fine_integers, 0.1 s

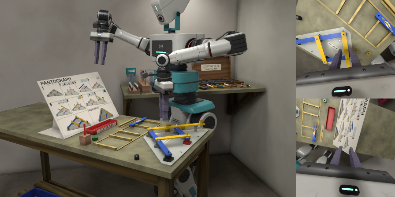R 466 -159 326, 16 -1 -99, 52 -85 9, 31. L 359 315 97, 1 0 -100, -32 -95 0, 31. Base. Camera 1026 1241 435, -52 -83 -22, -84 54 -2
46646,-15901,32588,29606,8470,2351,3111,35861,31542,9717,-30979,5055,-135,3117,0,0,0

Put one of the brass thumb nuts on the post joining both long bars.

47802,-18883,31865,28991,9516,3640,3111,35765,31658,13954,-30973,5078,-87,3117,0,3,0
